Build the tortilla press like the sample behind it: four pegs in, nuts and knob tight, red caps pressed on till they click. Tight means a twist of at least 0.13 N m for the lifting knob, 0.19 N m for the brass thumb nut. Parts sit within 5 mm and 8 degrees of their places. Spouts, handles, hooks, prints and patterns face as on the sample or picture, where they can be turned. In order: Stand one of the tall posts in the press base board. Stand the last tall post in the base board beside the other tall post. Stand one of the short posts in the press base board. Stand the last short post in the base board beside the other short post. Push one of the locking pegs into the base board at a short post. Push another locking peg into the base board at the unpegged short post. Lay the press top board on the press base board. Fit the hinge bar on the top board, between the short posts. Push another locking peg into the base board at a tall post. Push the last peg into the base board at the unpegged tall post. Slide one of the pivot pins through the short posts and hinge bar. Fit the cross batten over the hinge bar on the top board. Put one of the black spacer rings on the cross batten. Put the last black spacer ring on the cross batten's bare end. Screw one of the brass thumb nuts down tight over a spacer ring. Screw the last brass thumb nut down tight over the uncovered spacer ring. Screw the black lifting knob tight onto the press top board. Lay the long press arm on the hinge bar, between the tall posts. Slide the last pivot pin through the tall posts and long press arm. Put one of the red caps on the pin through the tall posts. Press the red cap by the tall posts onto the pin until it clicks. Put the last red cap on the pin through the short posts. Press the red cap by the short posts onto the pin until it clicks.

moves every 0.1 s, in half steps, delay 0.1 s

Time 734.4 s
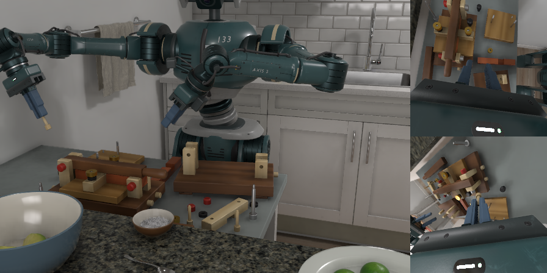C518 R392583549544588485421547541006e379545631 L474585540441577523540504591030e580554541

R562488492483490472500 L406474498511492524500
R562486492483490472500 L408474499511492524500
R565486492485492474500 L406480500510492523500
R567486491485492474500e498508507 L404482502509494521500e433512499
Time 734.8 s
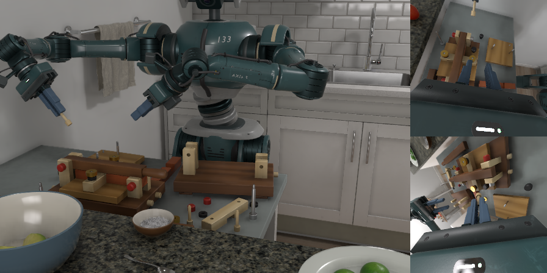C518 R406580548562575479430566529006e378549634 L454579540428564526535502594030e568558539

R565486492487494480500 L414492504506496513500
R561488493491496489500 L430502505503498508500
R546492494496500495500 L452508507
R530496496 L472508504
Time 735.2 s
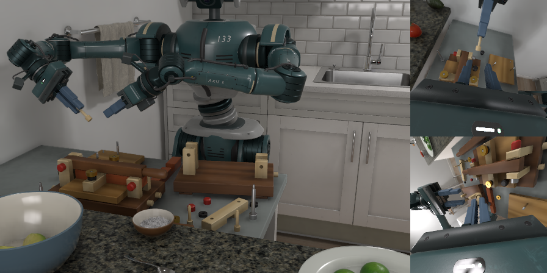C518 R419578546571566476438575520006e378550634 L437578541422556527533500594030e554560540

R514498499 L487504503
hold
L500500500
hold
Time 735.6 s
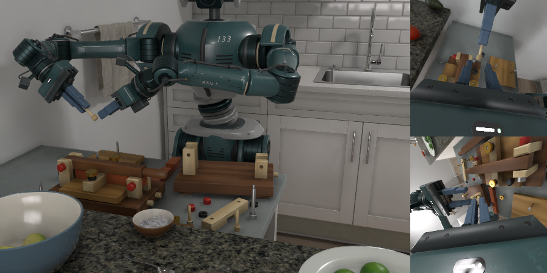C518 R422577546572565475438576521006e378550634 L434579541422556527533501595030e550561540

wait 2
L494506502
L488510504
L482514506
L478516507500498500500
